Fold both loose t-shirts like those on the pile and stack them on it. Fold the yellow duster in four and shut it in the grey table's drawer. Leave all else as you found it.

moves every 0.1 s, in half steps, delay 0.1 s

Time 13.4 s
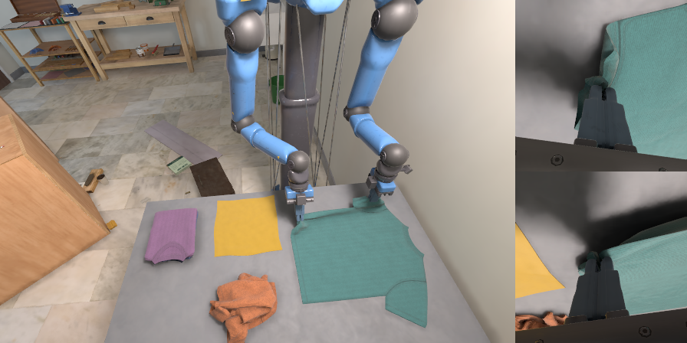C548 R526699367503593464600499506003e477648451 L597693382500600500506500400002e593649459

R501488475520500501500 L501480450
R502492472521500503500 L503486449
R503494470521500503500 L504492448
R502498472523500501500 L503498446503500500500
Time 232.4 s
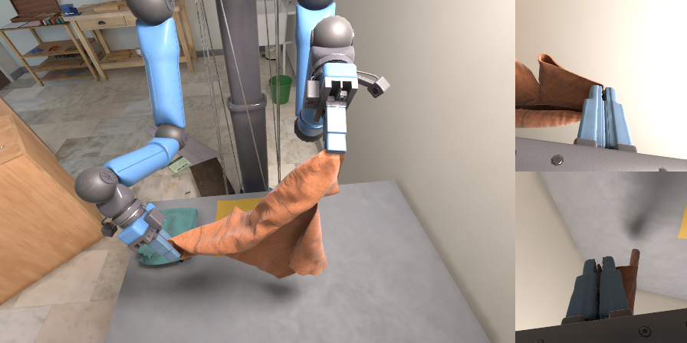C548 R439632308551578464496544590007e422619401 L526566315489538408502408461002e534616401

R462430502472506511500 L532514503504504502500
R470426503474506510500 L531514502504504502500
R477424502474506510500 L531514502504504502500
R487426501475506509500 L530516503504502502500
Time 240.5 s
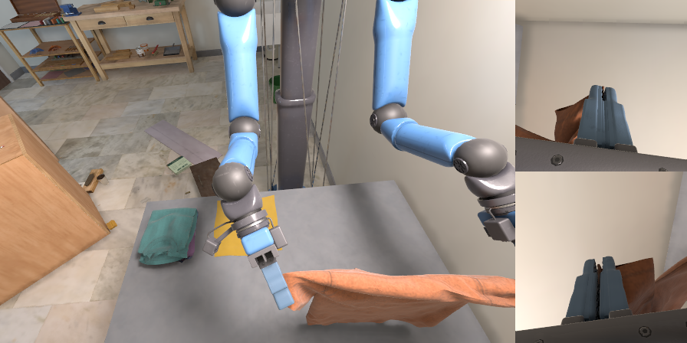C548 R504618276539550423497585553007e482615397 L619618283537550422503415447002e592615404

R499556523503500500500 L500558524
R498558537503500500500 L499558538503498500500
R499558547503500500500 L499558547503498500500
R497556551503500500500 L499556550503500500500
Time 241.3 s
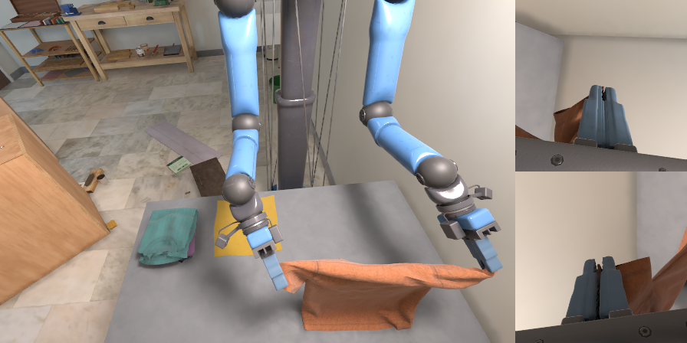C548 R503643294539553425497583556007e481623417 L618642301539553424504417444002e591623424

R497542556 L498542558
R497542559501500501500 L498542561
R497538559 L497540559501500501500
R497538559 L497538559
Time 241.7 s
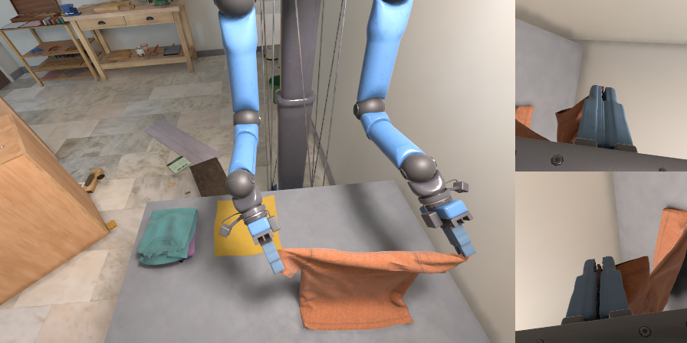C548 R503652306539554425497582557007e481625430 L617652314539553425503418443002e590625437

R497538559501500499500 L498536558
R497538559 L498538558501500499500
R497536559 L497538559
R498538561 L497538562
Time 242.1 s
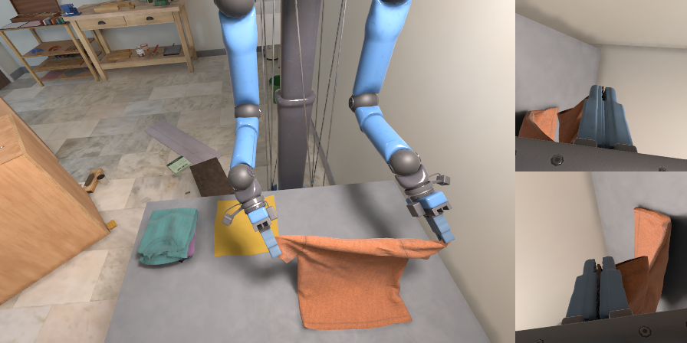C548 R502660320539554425497582557007e482626443 L616660326539554425503418443002e589626450

R497536562503500500500 L498536564503500500500
R497534562 L498534561
R497532562 L498532561
R498530564 L498530564
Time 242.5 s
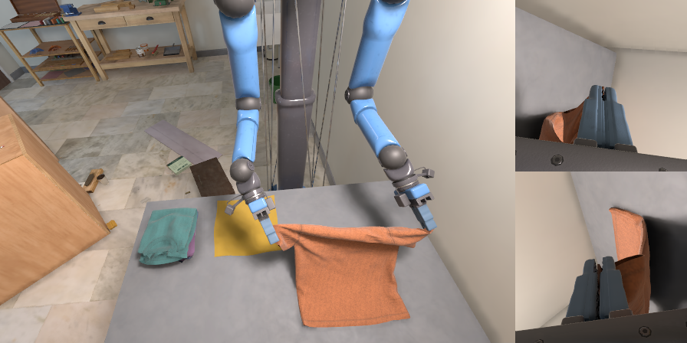C548 R501668333539555426497581558007e482625456 L616668340539555426503419442002e588625463

R498526564 L497526565
R497522565 L497522565
R495520566 L497520565
R496520568 L498520566
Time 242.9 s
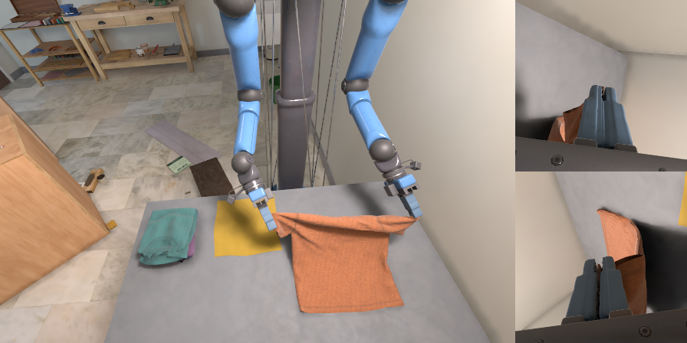C548 R500673348539555426497581558007e484622469 L615673355538555426503419442002e588622476

R498518566 L498518566
R498516566 L498516566
R497512554 L498512555
R499506538 L498508540
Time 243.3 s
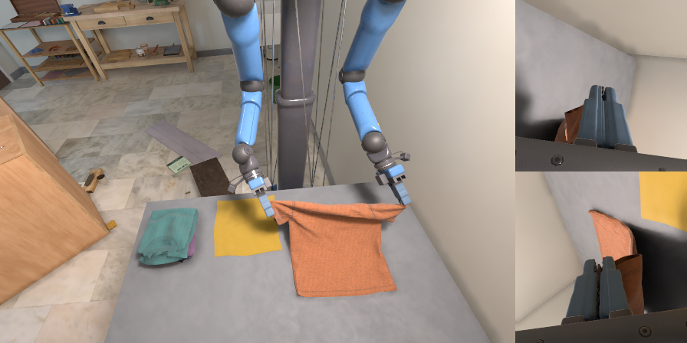C548 R499677362539555426497581558007e487617479 L614676369538555426503419442002e587617487

R499502520 L499504520
hold
hold
hold
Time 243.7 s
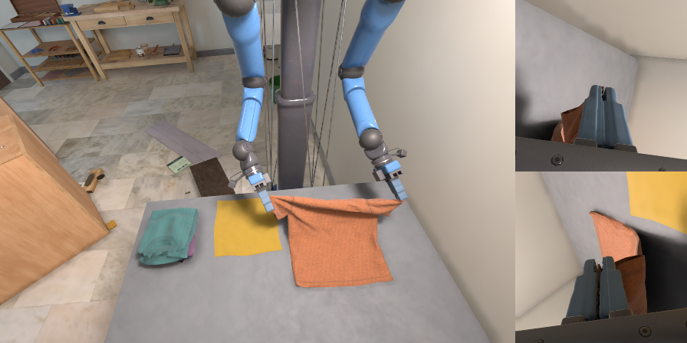C548 R499677364539555426497581558007e488616481 L614677371539555426503419442002e587616489

hold
hold
hold
R500500500
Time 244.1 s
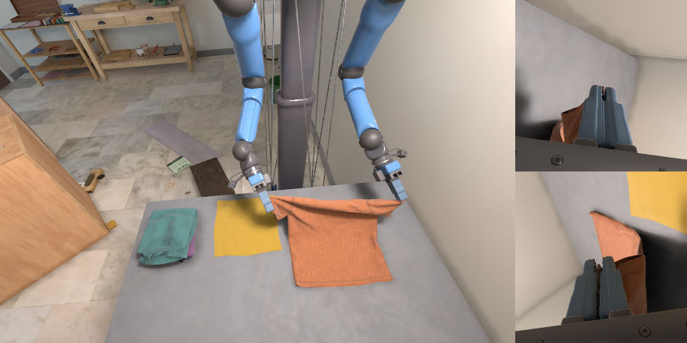C548 R499677364539555426497581558007e488616481 L614677371539555426503419442002e587616489

hold
hold
hold
hold
hold
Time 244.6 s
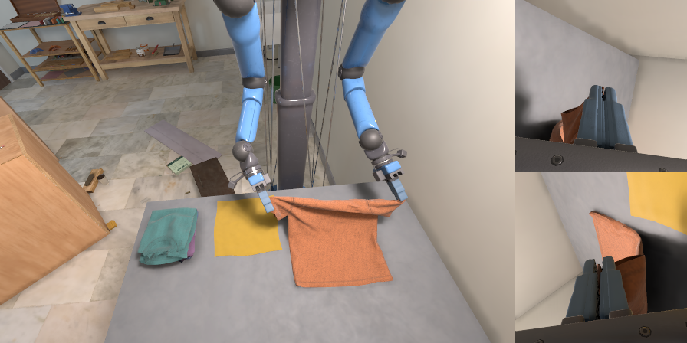C548 R499677364539555426497581558007e488616481 L614677371539555426503419442002e587616489

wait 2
R501508504506498500500 L501506507506500500500
R500518508510498499500 L502514517510500502500
R499528511513498499500 L501524526514502504500
R504536513516498499500 L501532531517502504500
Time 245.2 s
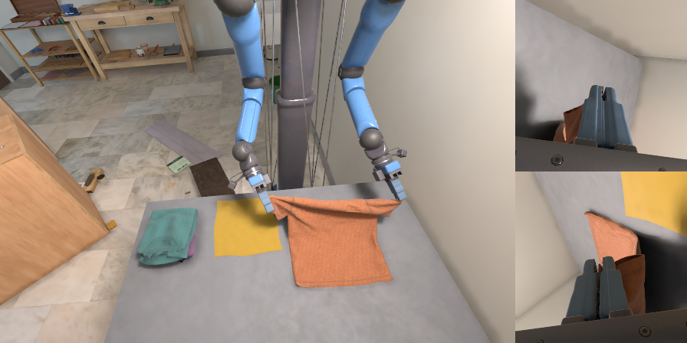C548 R499680365539558429497578562007e488617480 L614679373538559428504422438002e585615490

R502540511518496500500 L501536526518502502500
R501540507518496500500 L500538518518502502500
R501542504514498498500 L501538507513500502500
R500540500508500500500 L501540501508500500500
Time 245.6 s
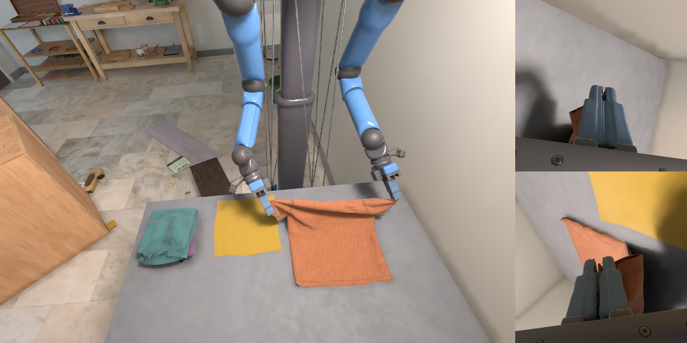C548 R500689367541567438495570572007e488619476 L614687379535568436505431428002e584616488

R499538496506500500500 L500538497506500500500
R500536494 L500538494
R501532489499500501500 L501534486
R501528483496500501500 L500530479497500500500
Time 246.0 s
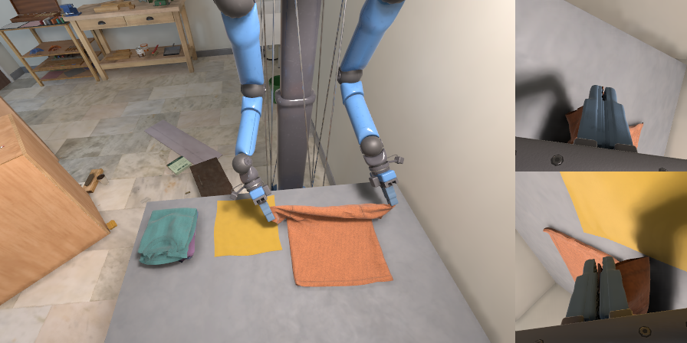C548 R500697366542568440495567574007e486621471 L614696377535570438505433426002e584619483

R501520480 L500522476
R499514484 L501514480497500500500
R499506490 L501506489
hold
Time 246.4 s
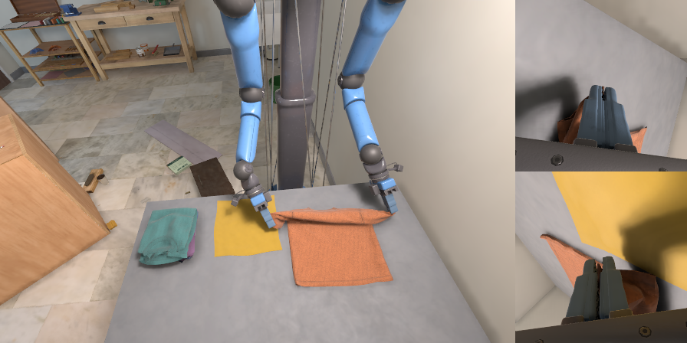C548 R500701362541567439495569572007e485622467 L614700373535569437505431428002e585620479

hold
hold
hold
R500500500
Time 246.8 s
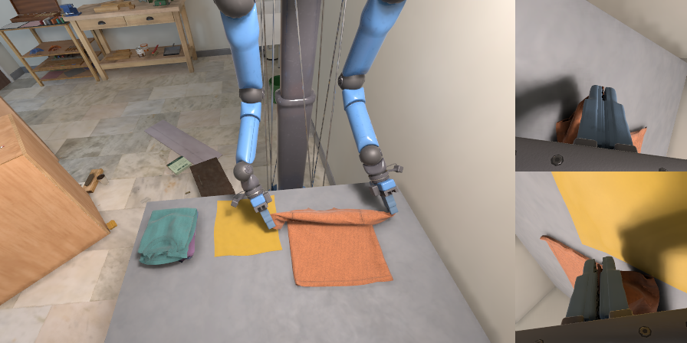C548 R500701362541567439495569572007e485622467 L614700373535569437505431428002e585620479

L503500500
R500500500499500499500
hold
hold
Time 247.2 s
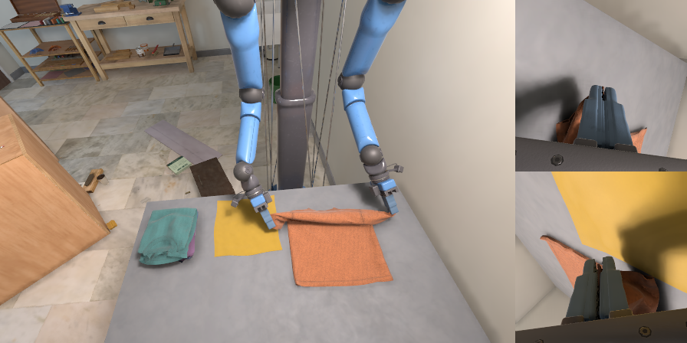C548 R500701362542567438496569572007e486622467 L615700373535569437505431428002e585620479

hold
hold
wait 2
R500504500499500501500 L500506500
R500510500 L499512499497500500500
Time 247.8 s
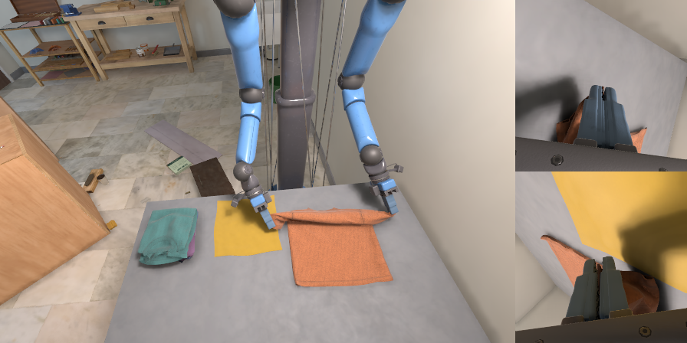C548 R500701362542567438496569572007e485622467 L615700373535569437505431428002e585620479

R501514499497500500500 L500518497494502500500
R500516497494500500500 L500520497494502500500
R500516497 L499518499
R499512499497500500500 L497514500497500500500
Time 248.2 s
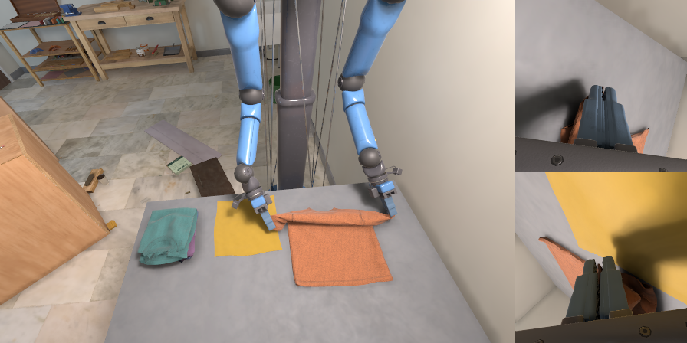C548 R500705362541565436495571570007e485623465 L615704372535567434504429430002e585621477

R500506500
L500502500
hold
hold
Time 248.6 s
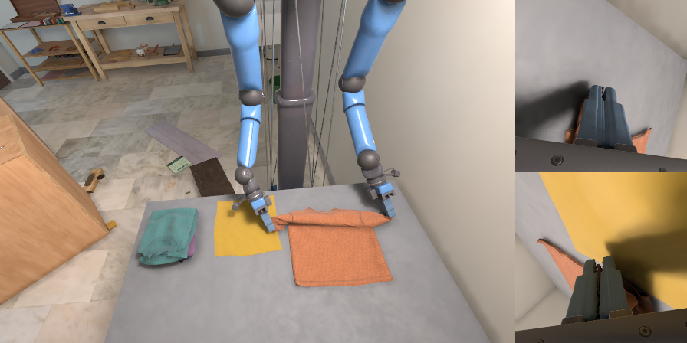C548 R500706362541564436495572569007e485623465 L614706372535566433504428431002e585621476

hold
B499500500
B490500500
B476500500
B465499500
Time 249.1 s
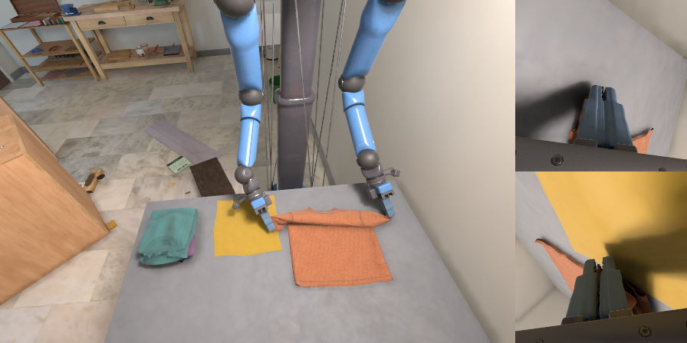C548 R500707365541565436495571570007e485623469 L614707376535566434504428430002e585621481

B463499500
B471499500
B486500500
hold
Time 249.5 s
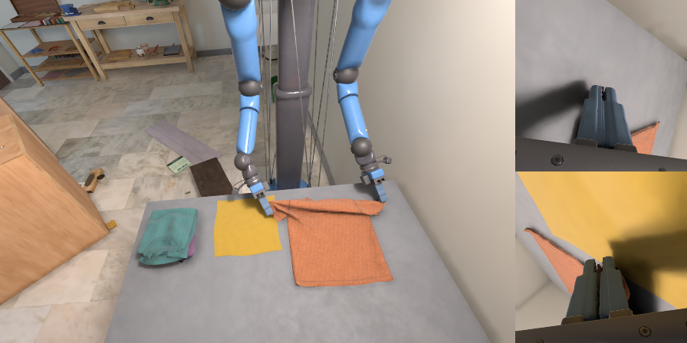C548 R498705381541564435496573568007e484623482 L613705392535565433504427432002e584621493

hold
hold
hold
hold
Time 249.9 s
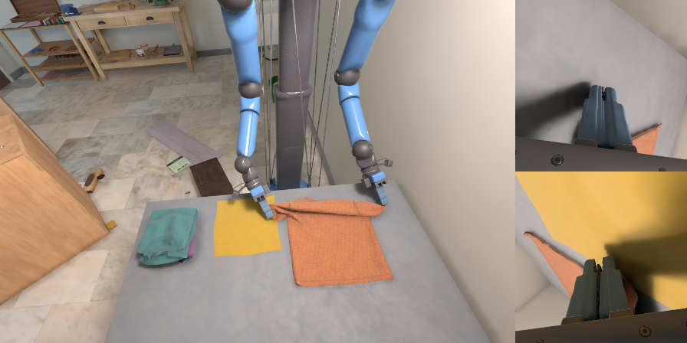C548 R499707376541565436495571570007e484623481 L613707387535566434504428430002e584621492

hold
hold
hold
hold
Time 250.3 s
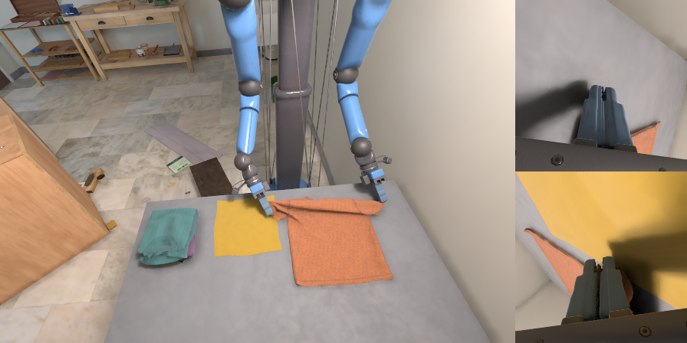C548 R499706379541564436496572569007e484623481 L613706390535566433504428431002e584621493

B500500500
hold
hold
R500498506
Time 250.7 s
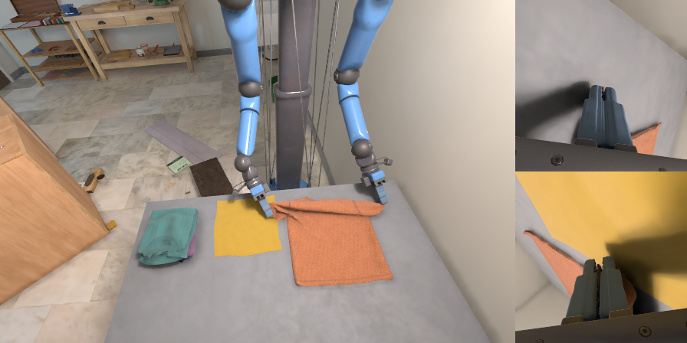C548 R499706378541565436495572569007e484623481 L613706389535566433504428431002e584621493

hold
hold
hold
L500500500
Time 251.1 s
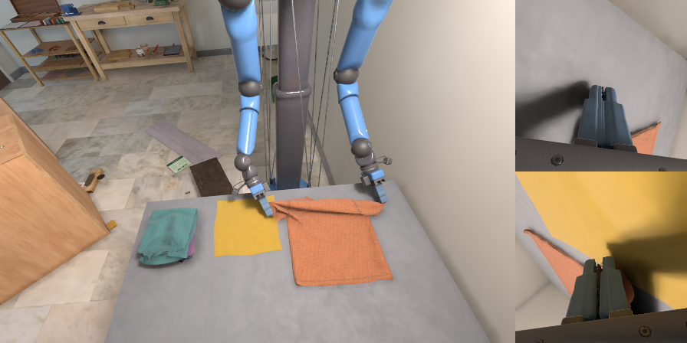C548 R499706379541565436495572569007e484623481 L613706389535566433504428431002e584621493

hold
hold
R499492501 L499492501501498499500
R500484500501498499500 L497484500502496496500
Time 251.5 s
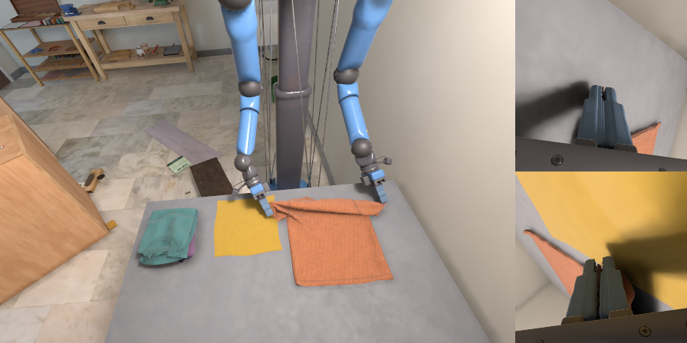C548 R498705379541564436496572569007e484623482 L613705389535566434504428430002e584621493

R500474500 L497472500502492493500
R500464500503498497500 L497462500503490489500
R501460501503498497500 L496456498502488487500
R501460501502496496500 L494454500502488487500
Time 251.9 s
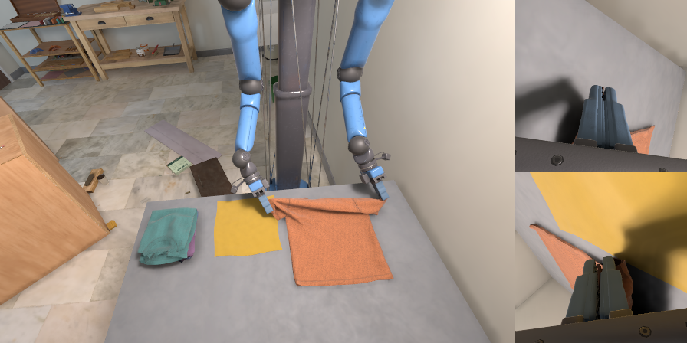C548 R499697379544565438496570571007e485622485 L612696389546564439504429429002e589621495

R501460501502496496500 L496454501502488487500
R500458500503498497500 L496456501503488489500
R500464500503498497500 L496462498502488490500
R500474500 L496470498503492492500
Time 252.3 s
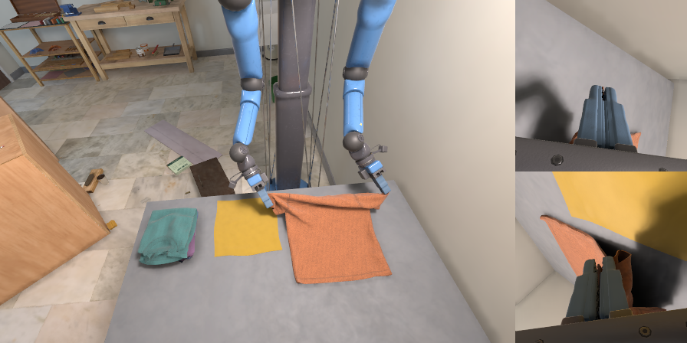C548 R499690379546565440496569572007e486621487 L611688389555561444505430428002e594621494

R500486500500498497500 L499484499502496496500
R500494500 L500494500
hold
hold
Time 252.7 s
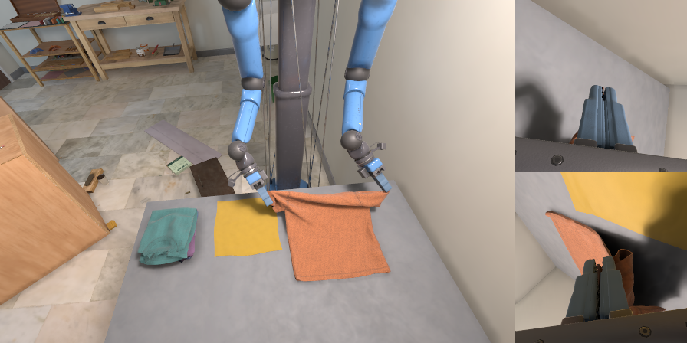C548 R499688379548565440496569572007e487621487 L611686389557561445505431428002e595621494

hold
hold
hold
L499500499
hold
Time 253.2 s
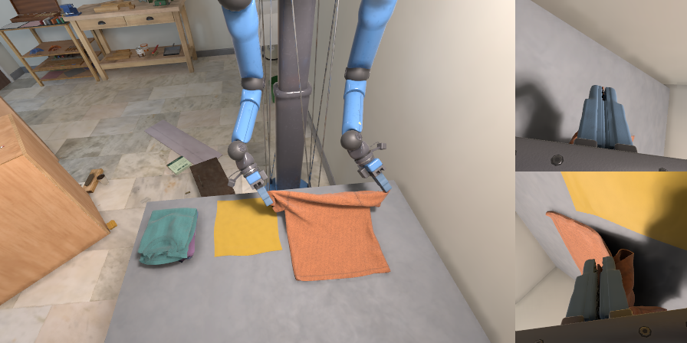C548 R499688379548565440496569572007e487621487 L610686389557561445504431428002e595621493

hold
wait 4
B499501500
B493504500
B482510500
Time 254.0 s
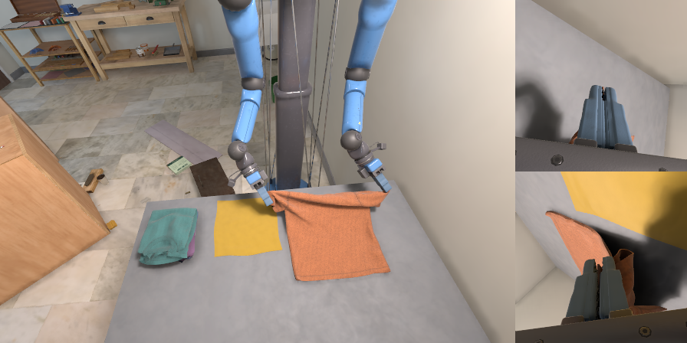C548 R499688380548565441496569572007e487621488 L611686390557561445504431428002e596621494

B472516500
B467520500
L507498510 B467519500
B473516500
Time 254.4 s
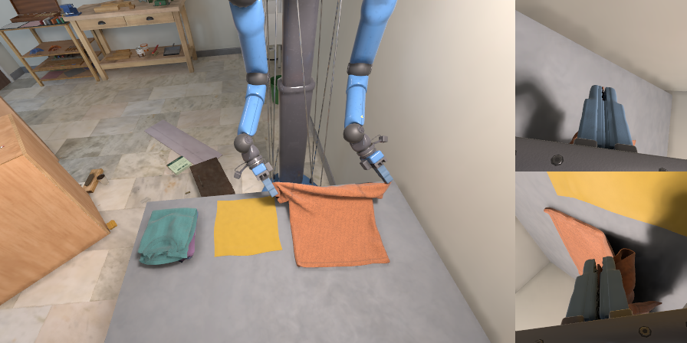C548 R506688395548565440496569572007e494621502 L618686404557561445505431428002e603621508

L499500496501500499500 B483510500
hold
hold
hold
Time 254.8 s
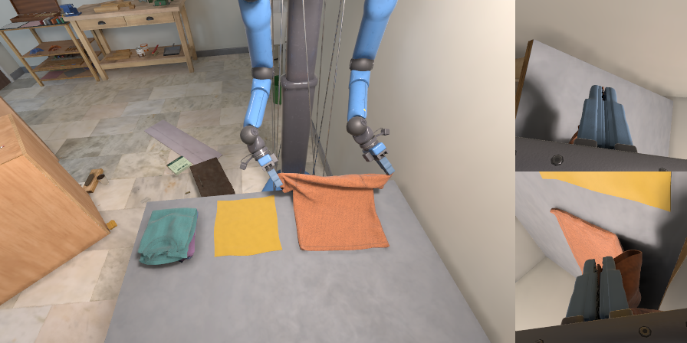C548 R509688399547565440496569572007e496621506 L620686409557561445504431428002e605621513

hold
hold
hold
hold
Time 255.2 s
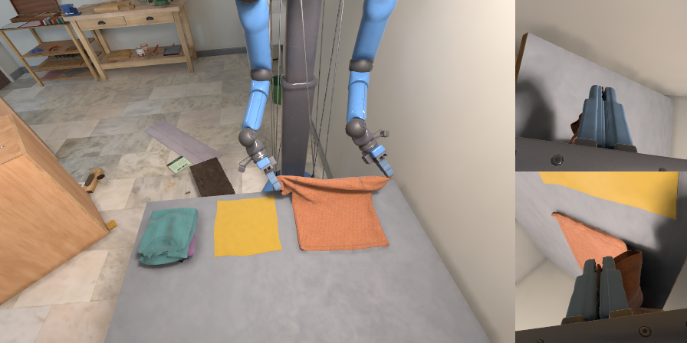C548 R508688399548565440496569572007e496621506 L620686409558561445504431428002e605621512

hold
hold
hold
hold
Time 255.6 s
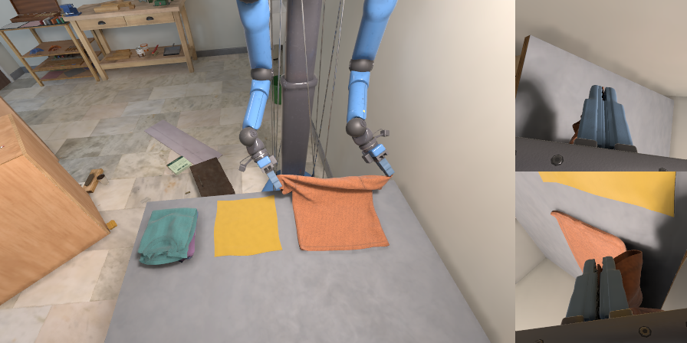C548 R508688398548565440496569572007e496621506 L620686408558561445504431428002e605621512

hold
hold
hold
hold
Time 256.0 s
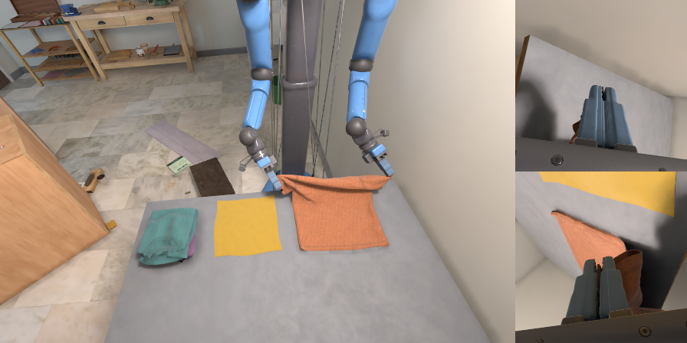C548 R508688399548565440496569572007e496621506 L620686409558561445504431428002e605621512

hold
R500500503 L500492508
R500498508500498497500 L499482520
R501498513500496497500 L501480528
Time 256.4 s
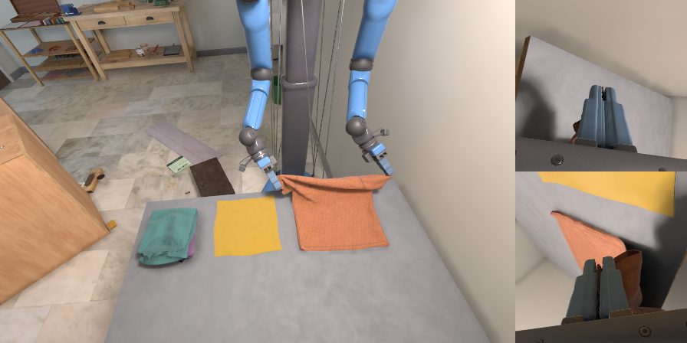C548 R508688399548564441496569572007e497621506 L620684410558561445504431428002e606620515

R501498513500496497500 L501484531
R499504511 L500498524
R498514510 L501512516
R498526507 L500530508
